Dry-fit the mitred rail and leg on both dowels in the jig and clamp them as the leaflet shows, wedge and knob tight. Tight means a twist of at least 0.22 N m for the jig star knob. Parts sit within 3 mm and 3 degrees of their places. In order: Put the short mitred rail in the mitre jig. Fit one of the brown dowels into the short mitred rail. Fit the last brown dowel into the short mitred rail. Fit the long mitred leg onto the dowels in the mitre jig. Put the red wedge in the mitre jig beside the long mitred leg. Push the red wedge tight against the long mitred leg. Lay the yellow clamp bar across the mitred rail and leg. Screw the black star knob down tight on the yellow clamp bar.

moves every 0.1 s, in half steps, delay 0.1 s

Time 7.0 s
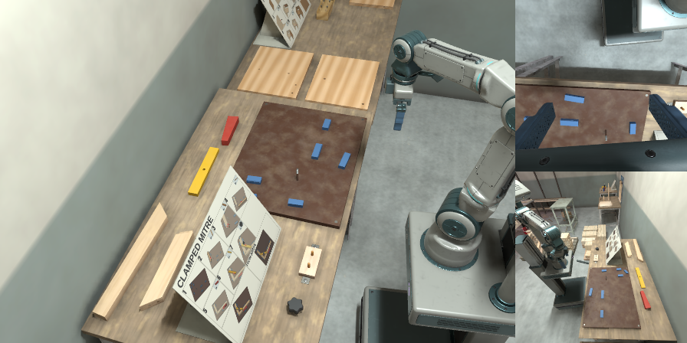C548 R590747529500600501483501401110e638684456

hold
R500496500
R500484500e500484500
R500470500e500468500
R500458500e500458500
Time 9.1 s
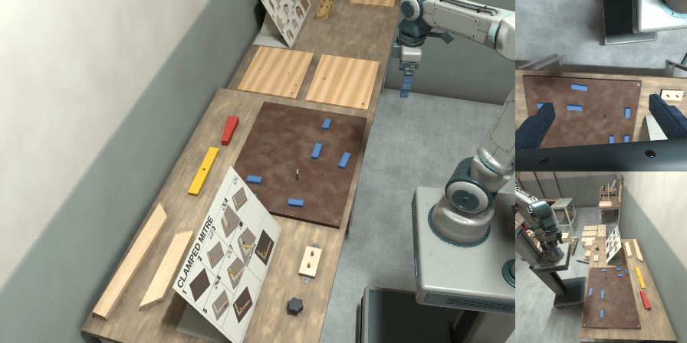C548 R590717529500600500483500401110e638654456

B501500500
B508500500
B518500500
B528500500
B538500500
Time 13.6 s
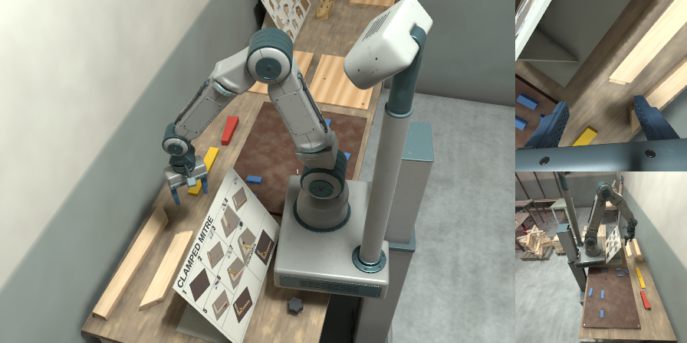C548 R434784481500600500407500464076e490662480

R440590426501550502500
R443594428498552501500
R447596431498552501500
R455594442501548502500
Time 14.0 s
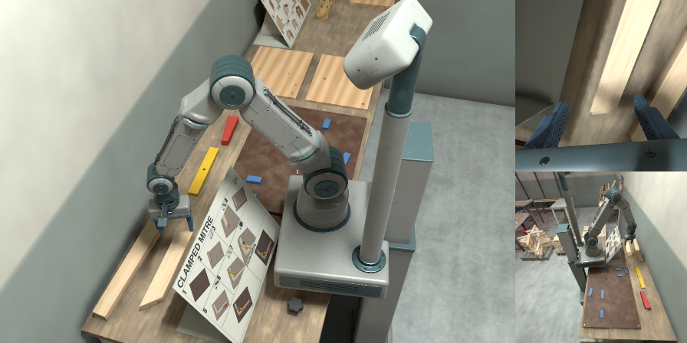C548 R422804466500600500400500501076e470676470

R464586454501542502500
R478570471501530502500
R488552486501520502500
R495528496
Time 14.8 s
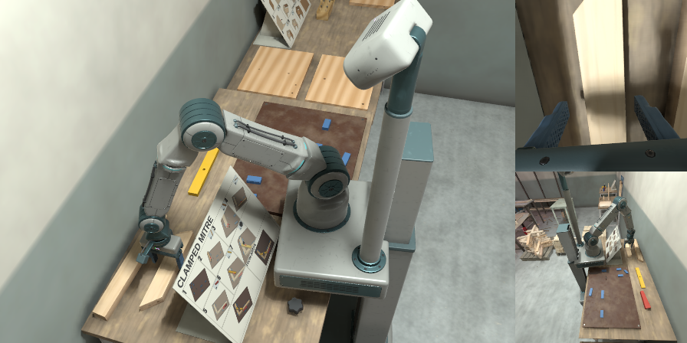C548 R415823457500600501404500529076e459688461

R493518499
R488538499501500502500
R491546500
R497540499
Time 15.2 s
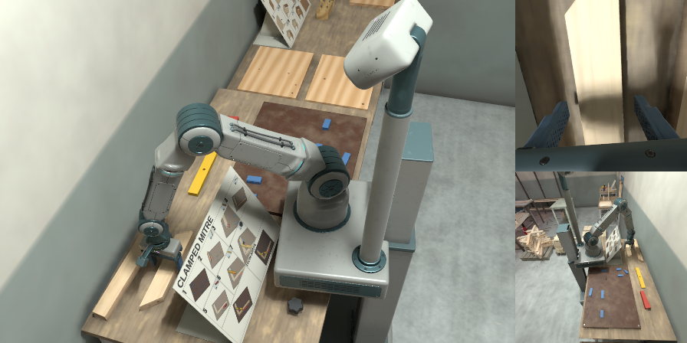C548 R414829456499600501404499529076e456693460

R500522500
hold
R500500500
R501500502500500500460
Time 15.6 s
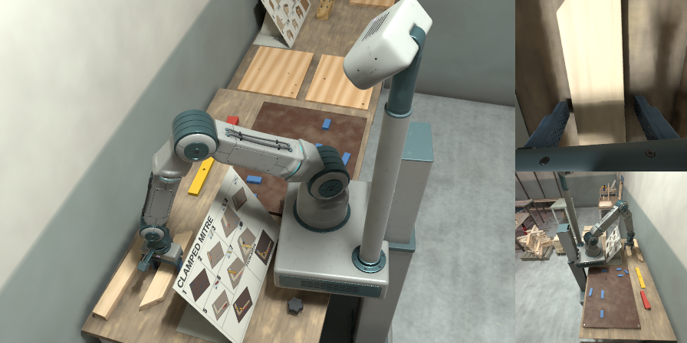C548 R414832456499600501404499529076e454695459

R500500500500500500460
R500498500500500500460
R500498500500498500490
R500496500500500500490
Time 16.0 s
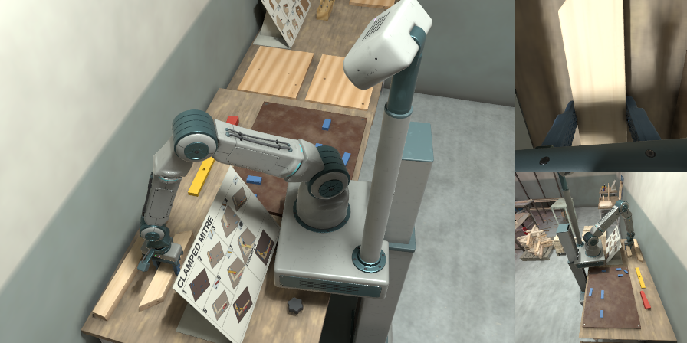C548 R414832456499600501404499529052e454695459

R500484500500500500490
R500468500
R500456500
R503454501
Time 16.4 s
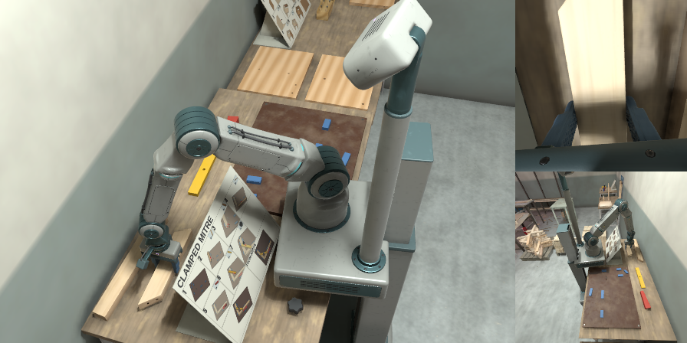C548 R414827456499600501404499529052e457691460

R501470502
hold
hold
R500498500
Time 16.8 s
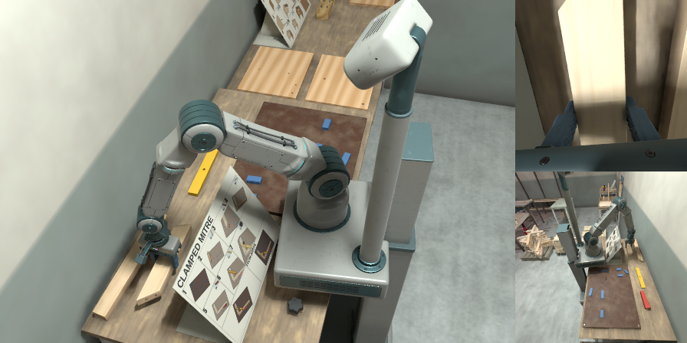C548 R414823456499600501404499529052e459689460

R500492500
R500466500500496500500e516480509
R500436500500490500500e533458514
R504400503500484500500e555438518
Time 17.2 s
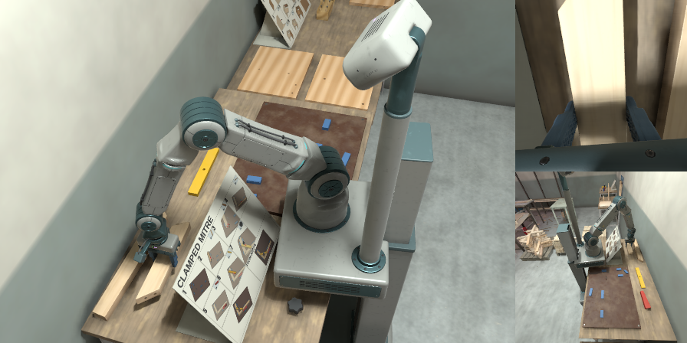C548 R414816457499600501403499526052e462684461

R504376503500480500500e569430522
R505364504500474500500
R506362508500468500500
R509362513501460497500
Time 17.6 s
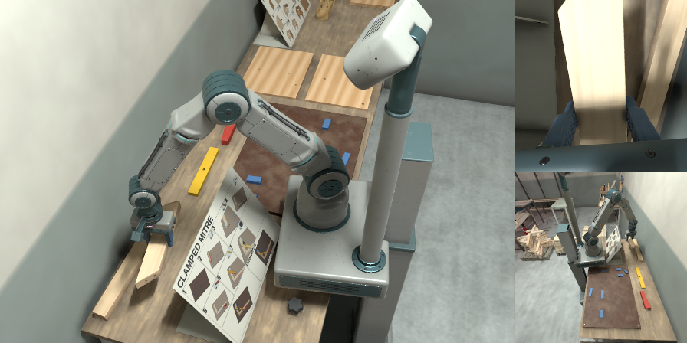C548 R415789458498600501400498507052e478670467

R510366515501452497500
R512378518500448500500
R515398519500450500500
R513426516499458498500
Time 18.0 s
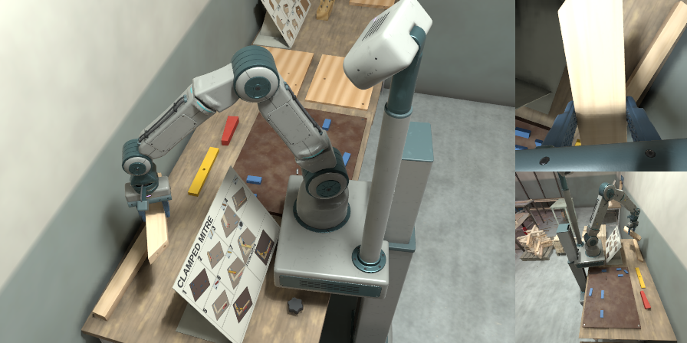C548 R418764461499600501404499472052e493661472

R508454511499470498500
R503478505500484500500
hold
hold
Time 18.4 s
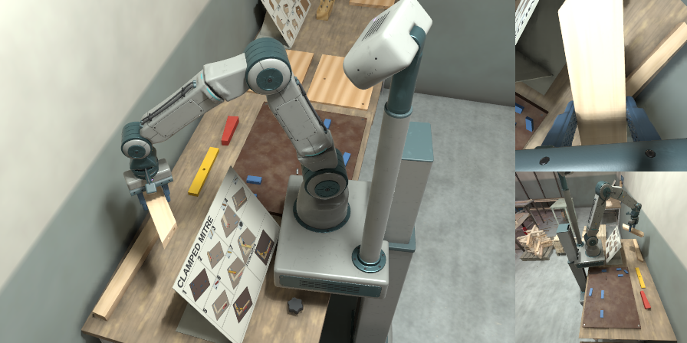C548 R419758463499600501409499458052e497659473

hold
hold
B494500496
B484500489
B471501480
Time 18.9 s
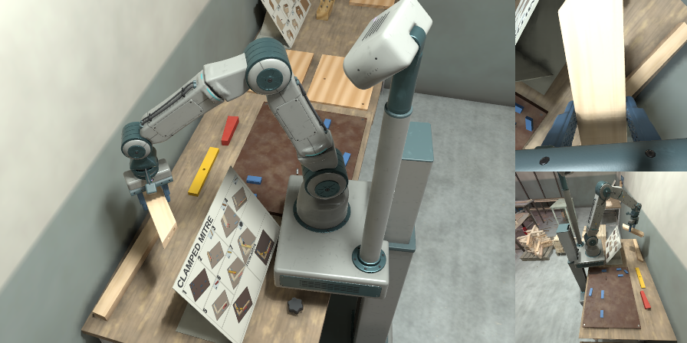C548 R420758463499600501409500459052e499659473

B461501472
R504496502 B451502466
B444502461
B437503457
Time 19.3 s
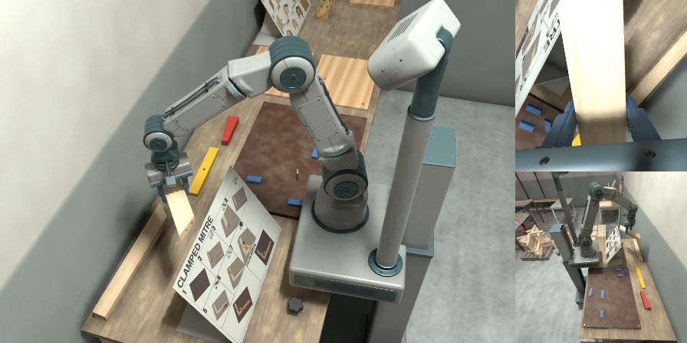C548 R437758471499600501406500467052e519659474

B434503455
B432503454
B433503455
B436503457
